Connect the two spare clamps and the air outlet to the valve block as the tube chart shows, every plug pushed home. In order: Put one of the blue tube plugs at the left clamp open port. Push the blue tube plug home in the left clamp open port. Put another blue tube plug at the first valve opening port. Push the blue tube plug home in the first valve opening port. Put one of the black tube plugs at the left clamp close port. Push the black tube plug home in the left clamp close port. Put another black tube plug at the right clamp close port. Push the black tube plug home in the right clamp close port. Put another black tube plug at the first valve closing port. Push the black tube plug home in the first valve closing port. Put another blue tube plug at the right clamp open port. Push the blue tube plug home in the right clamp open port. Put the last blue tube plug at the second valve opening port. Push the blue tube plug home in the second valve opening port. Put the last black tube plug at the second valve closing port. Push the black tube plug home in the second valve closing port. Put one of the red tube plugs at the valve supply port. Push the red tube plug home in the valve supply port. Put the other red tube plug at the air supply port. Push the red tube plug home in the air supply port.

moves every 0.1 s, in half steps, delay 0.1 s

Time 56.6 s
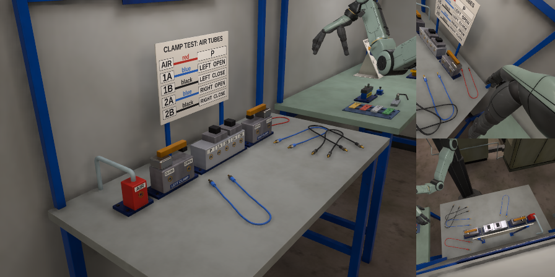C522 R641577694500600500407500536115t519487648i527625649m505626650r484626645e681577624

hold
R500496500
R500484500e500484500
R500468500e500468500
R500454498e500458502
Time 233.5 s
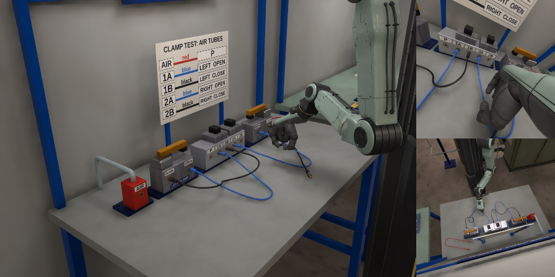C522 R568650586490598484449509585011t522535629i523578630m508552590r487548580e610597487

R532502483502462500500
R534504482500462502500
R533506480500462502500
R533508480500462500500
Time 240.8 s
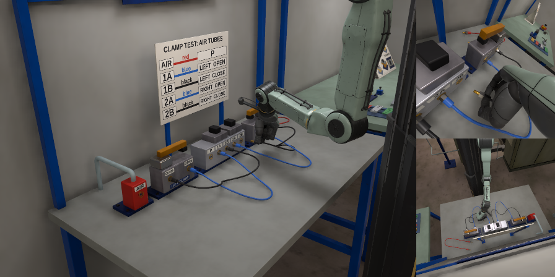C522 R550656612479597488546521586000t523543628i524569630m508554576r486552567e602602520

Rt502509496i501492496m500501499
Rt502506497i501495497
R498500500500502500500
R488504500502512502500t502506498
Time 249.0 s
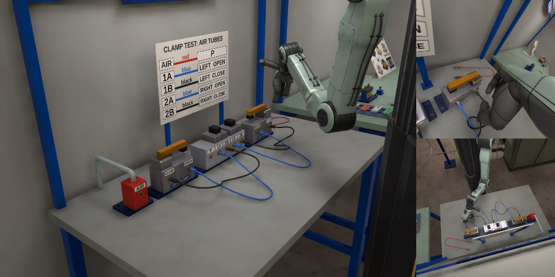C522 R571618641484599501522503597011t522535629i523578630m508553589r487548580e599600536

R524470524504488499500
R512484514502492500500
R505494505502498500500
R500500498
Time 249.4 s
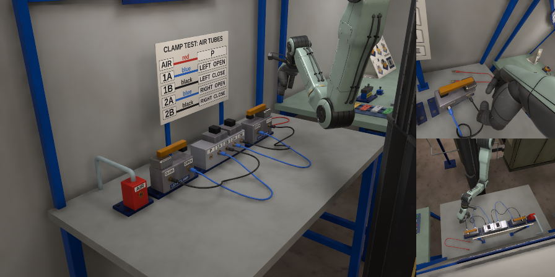C522 R575613646485599502514501599011t522535629i523578630m508553589r487548580e600599541

hold
hold
hold
B499500502
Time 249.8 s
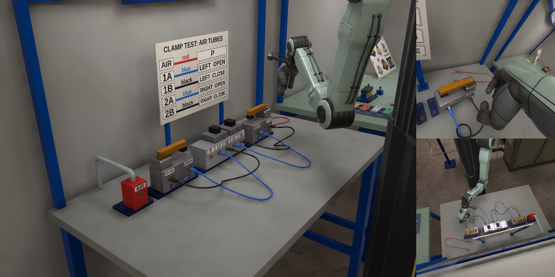C522 R575613646485599502514500599011t522535629i523578630m508553589r487548580e600599540

B497500508
R500500500 B494500517
B491500526
B488500534
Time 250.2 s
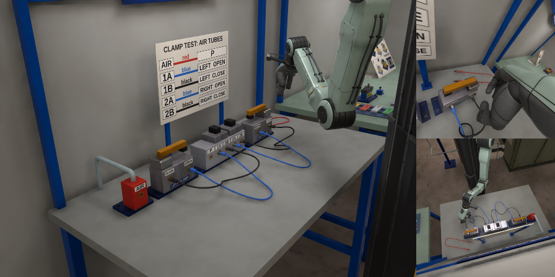C522 R572613644485599502511500599011t522535629i523578630m508553589r487548580e601599540

R500500498 B485499542
B482499549
B480499553
R500498500 B479499557
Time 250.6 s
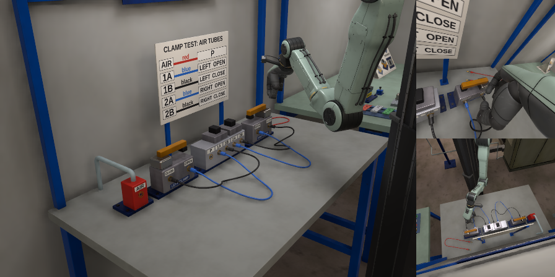C522 R562613635485599500497500600011t522535629i523578630m508553589r487548580e604599536

B478499561
B477499563
B476499564
B476499565
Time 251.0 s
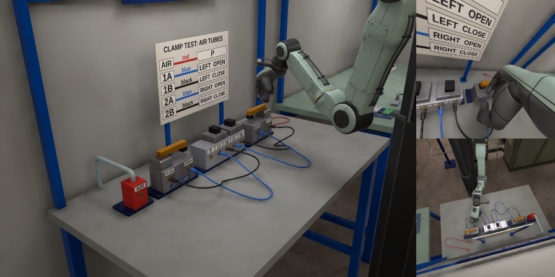C522 R551613621485599497479500598011t522535629i523578630m508553589r487548580e610599532

B477498564
B478499561
B480499554
B482499550
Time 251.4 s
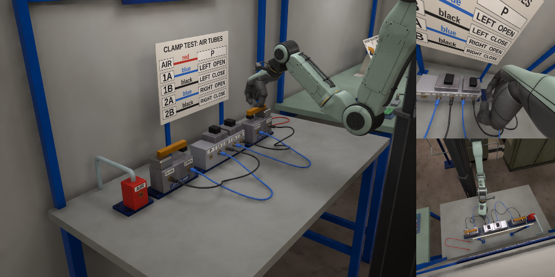C522 R542613605486599494460500592011t522535629i523578630m508553589r487548580e618599529

B483499545
B486499537
B489499530
R500500500 B492499522
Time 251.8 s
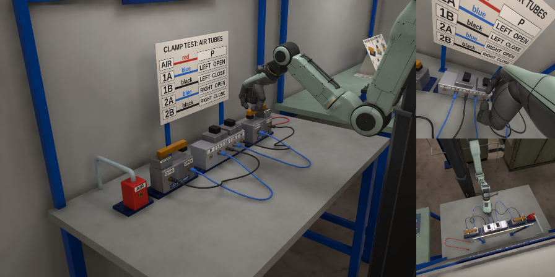C522 R538613594487599492450500586011t522535629i523578630m508553589r487548580e623599527

B495500513
R500500502 B497500504
B493500500
B483500500
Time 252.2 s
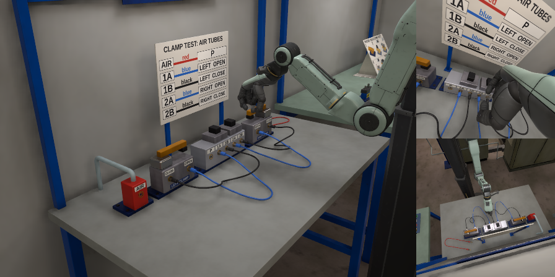C522 R537613591487599492446500584011t522535629i523578630m508553589r487548580e625599527

B472500500
B462500499
R507498505 B454500499
B448500499
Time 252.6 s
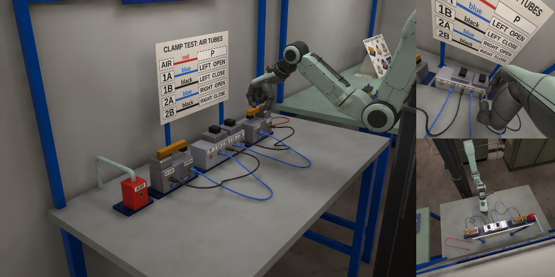C522 R548613599487599492446500584011t522535629i523578630m508553589r487548580e634599534

B445500500
B445500500
B447500500
B451500500
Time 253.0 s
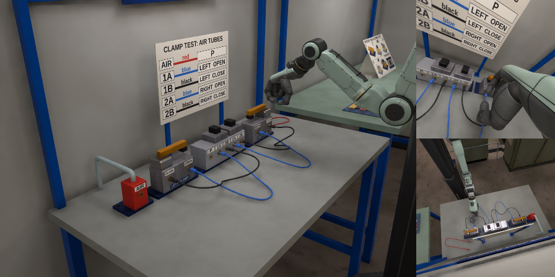C522 R568613613487599492446500584011t522535629i523578630m508553589r487548580e654599548

B458500500
B468500500
B478500500
B489500500
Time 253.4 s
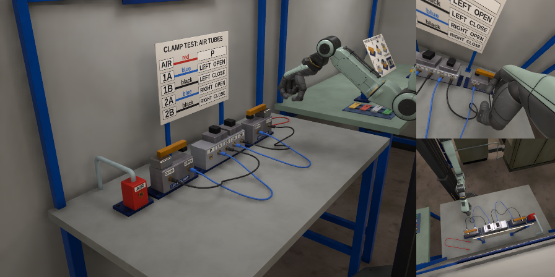C522 R582613623487599491446500584011t522535629i523578630m508553589r487548580e669599559

hold
hold
hold
hold
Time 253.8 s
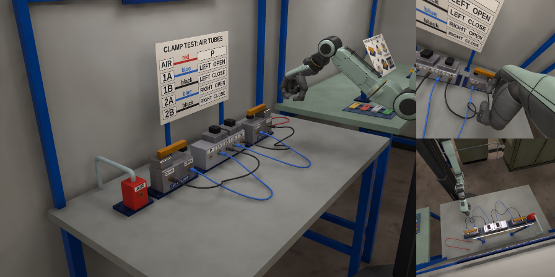C522 R583613624487599492446500584011t522535629i523578630m508553589r487548580e671599561

hold
hold
R500510498e500510500
R498524498e500524500
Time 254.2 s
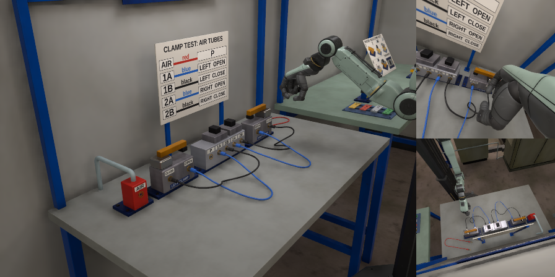C522 R583613624487599492446500584011t522535629i523578630m508553589r487548580e671599561

R500536500e500536500
R500546502e502542498
R500552500e504544497
R500548500e504542497
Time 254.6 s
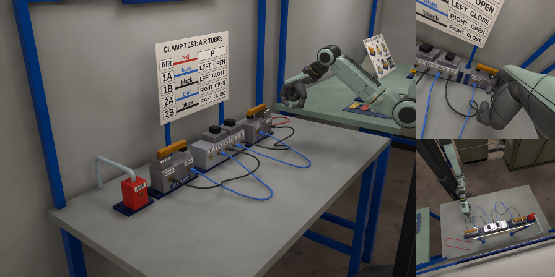C522 R583622624487599492446500584011t522535629i523578630m508553589r487548580e671606561

R500540500e500540500
R500540500e500540500
R500540500e500540500
R502538500e500540500
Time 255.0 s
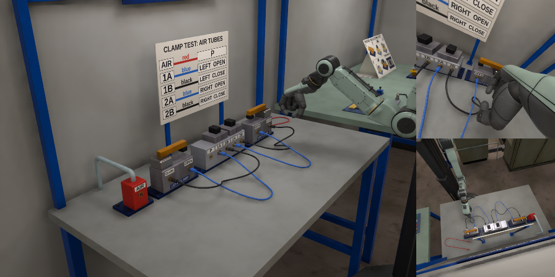C522 R583632624487599492446500584011t522535629i523578630m508553589r487548580e672615560

R500538500e500540500
R500540500e500540500
R500538498e500540500
R500534500e498540500
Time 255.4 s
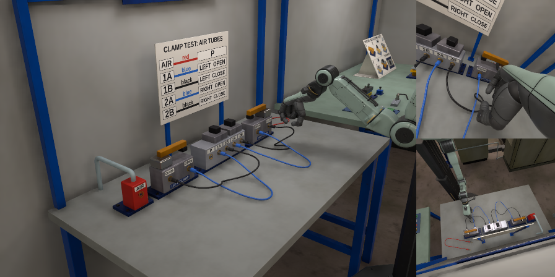C522 R583641624487599492446500584011t522535629i523578630m508553589r487548580e672624560

R500526500e495538505
R500512500e496522503
hold
hold
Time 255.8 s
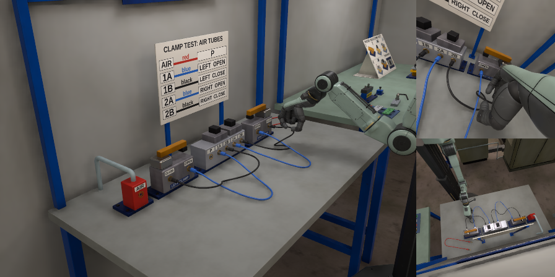C522 R583645624487599492446500584011t522535629i523578630m508553589r487548580e671631561

hold
hold
R502502514
R507502531
R510504551502500498500
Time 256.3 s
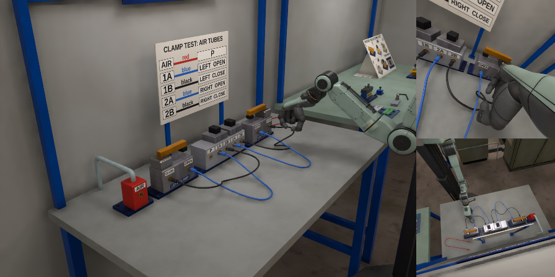C522 R583646625487599492445500584011t522535629i523578630m508553589r487548580e671631561

R513506567
R516504585503502495500
R518506598503502495500
R519506604503502495500
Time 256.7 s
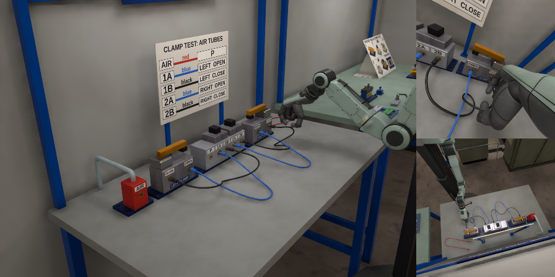C522 R586647640490599493446500584011t522535629i523578630m508553589r487548580e668629568

R521506604503502495500
R521506604506500497500
R521506604506500497500
R519506604505502495500
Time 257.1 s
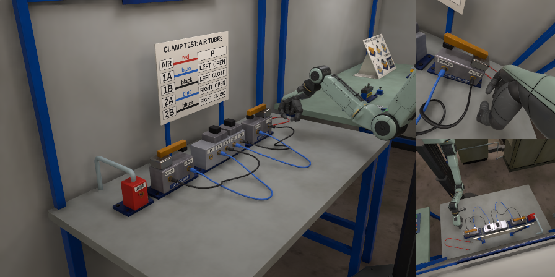C522 R591648663493600494446501584011t522535629i523578630m508553589r487548580e664624581

R519506604
R519510604506502497500
R521512604505502495500
R518520598505502495500
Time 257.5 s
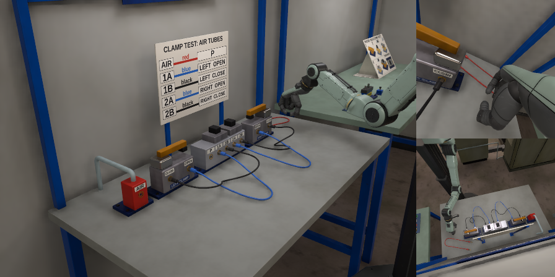C522 R595650686496600496447501585011t522535629i523578630m508553589r487548580e661617595

R517530588
R514538571506500497500
R509540553
R505536532504502499500
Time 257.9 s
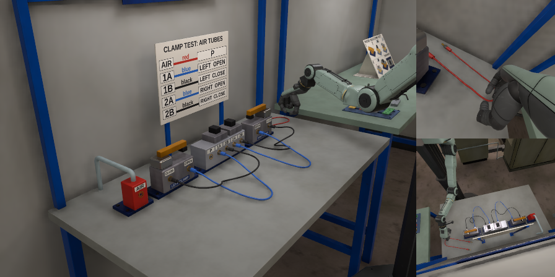C522 R599656706499600498447501585011t522535629i523578630m508553589r487548580e659607608

R502530512504502499500
R500518502
hold
hold
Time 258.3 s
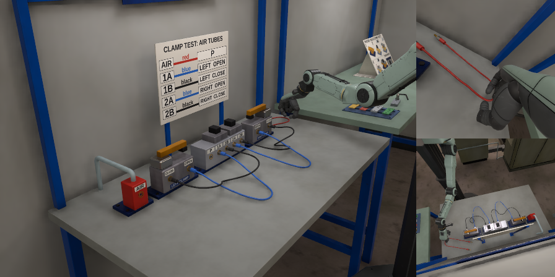C522 R600663711500600499448501585011t522535629i523578630m508553589r487548580e659604611

R493512509500498500500
R489524518500496500500
R491530518500496500500
R494532513500496500500
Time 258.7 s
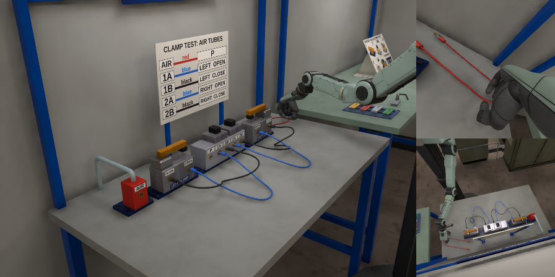C522 R599665713500600500446500584011t522535629i523578630m508553589r487548580e657602613

R497526507
R500518502
hold
hold
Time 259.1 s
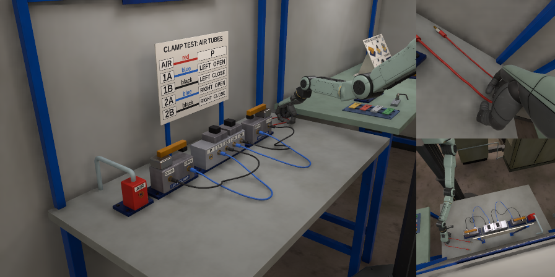C522 R598671714500600499445501583011t522535629i523578630m508553589r487548580e656597617

Ri500500501
hold
Rt500502500i500497501
R502504498t500504500i500495500
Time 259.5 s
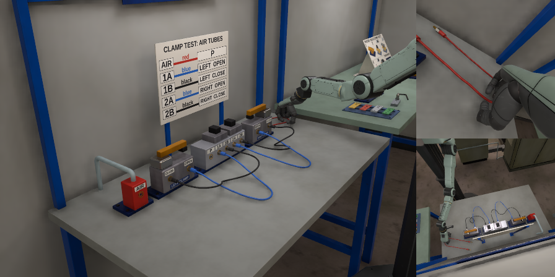C522 R598671715500600500445500583010t522535629i523577630m508553589r487548580e656598616

Rt500504500
Ri501495500
R500502500t500502500
Ri501496501
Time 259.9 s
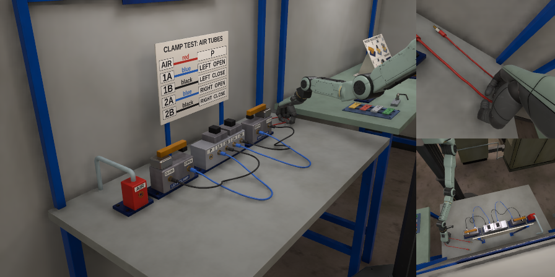C522 R598671714500600500445500583004t522539629i524572630m508553589r487548580e656598616

Rt500502500i500496501
Rt500504500i500496501
Rt500504500i500496501
Rt500504500i501496500
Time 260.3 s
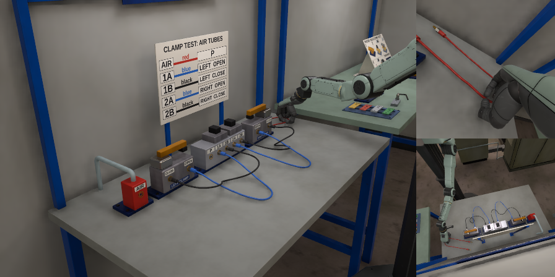C522 R598671715500600500445500583000t522543629i525566630m508553589r487548580e656598616

Rt500504500i501495500
Rt500504500
Rt499505499i500495499
Rt500504498i500496498
Rt501510494i502490494m500500497r500501497
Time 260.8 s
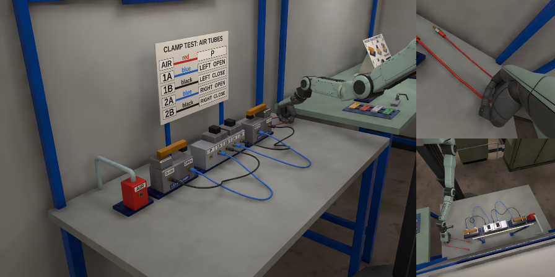C522 R598671715500600500445500583000t522545630i525564632m508553589r487548580e656598616

Rt502516490i503485490m500500496r500500496
R508504499502502500500t502517490i503484490
R518504497502506498500m500500496r500500497
R536504496504510497500t502517490m500500496r500500497
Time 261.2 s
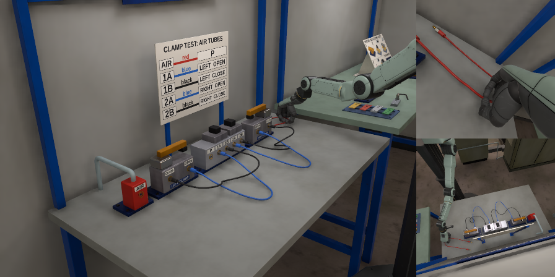C522 R599671715500600500445500584000t523546629i526563631m508553586r487548576e657599616

R554504493506514497500m500500496r500500497
R568504483506518497500m500500496r500501497
R574504471502520498500m500500496r500501497
R574504459498518500500r500501497
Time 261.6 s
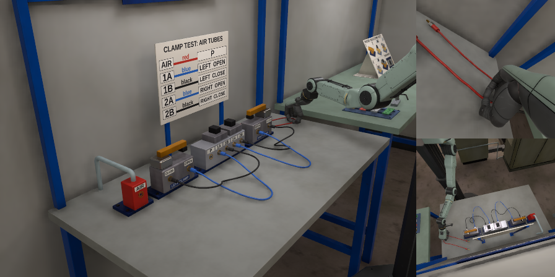C522 R609671713502600504455497589000t522546629i525563631m508553581r487549572e662608608

R573504449498516502500m500501497r500501497
R568504444496516503500
R563504441494516503500m500501498r500501498
R561504437495516505500r500501499
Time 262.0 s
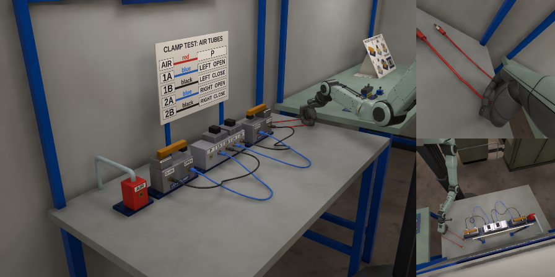C522 R625671703500600503467497594000t522546629i525563631m508554577r487550569e671620594

R558504436495516505500
R558504434494516503500
R556504434494516503500
R556504432496518503500
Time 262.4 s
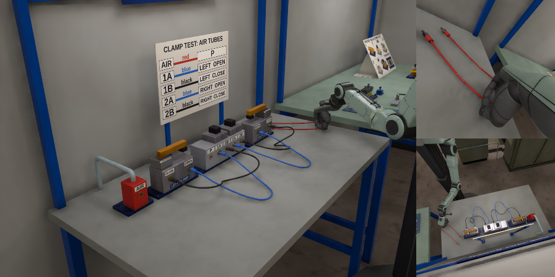C522 R637671689496600501479498598000t522546629i525563631m508554576r487551568e679628580

R556504432498518500500
R556504432498518500500
R556504432498518500500
R553504430496518501500
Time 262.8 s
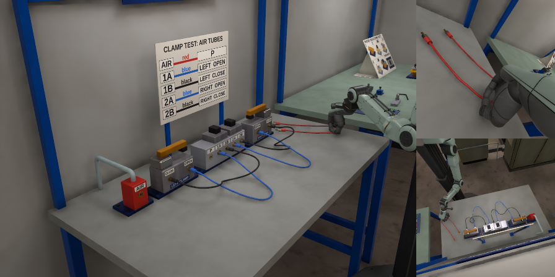C522 R649671674494600501492499600000t522546629i525563631m508554576r487551568e685632564

R551502429496518503500
R549504429498518502500
R547502427500518500500
R548502425498518500500
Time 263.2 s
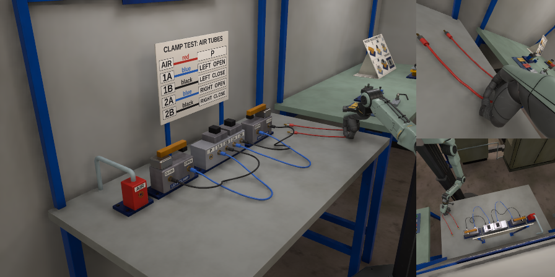C522 R660671659492600501506499600000t522546629i525563631m508554576r487551568e690634547

R546504425498518502500
R543502432498518500500
R537502439498516500500
R530504450500512500500
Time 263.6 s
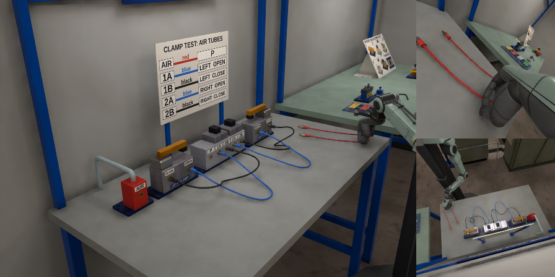C522 R669671645491600502518500598000t522546629i525563631m508554576r487551568e695633530

R522504464500508500500
R514502477498506500500
hold
R502504498
